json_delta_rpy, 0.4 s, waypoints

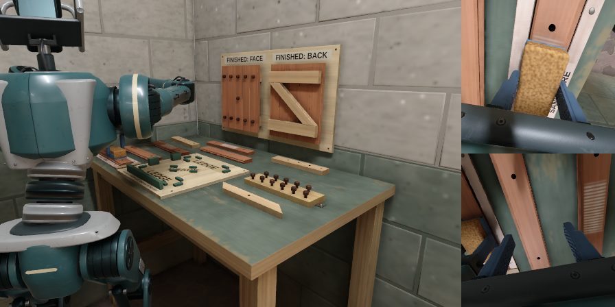R 575 -172 113, 0 1 -100, 50 -87 -1, 72. L 482 -60 42, 1 0 -100, -50 86 0, 51. Base. Camera -855 -307 361, 95 -18 -26, -19 -98 -1

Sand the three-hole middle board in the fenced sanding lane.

{"right": {"position": {"x": 0.7, "y": -0.6, "z": -0.4}, "rotation": {"roll": -0.3, "pitch": 0.1, "yaw": 0.0}}, "left": {"position": {"x": 22.0, "y": 13.9, "z": -7.0}, "rotation": {"roll": 0.0, "pitch": 0.1, "yaw": 0.0}, "grip": 0.37}, "base": {"forward": -0.2, "left": -0.1, "turn_left": 0.0}}
